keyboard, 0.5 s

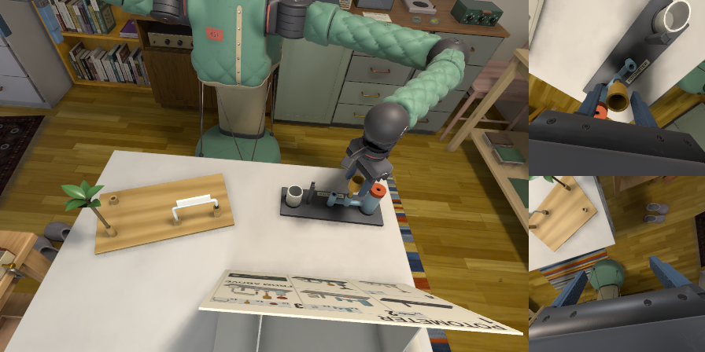R -487 311 629, 0 100 0, -99 0 14, 110. L 279 587 465, 1 100 0, -37 0 93, 51. Camera 713, 4 77 63, 100 -6 0

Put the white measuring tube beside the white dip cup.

L> a2 r23 w1
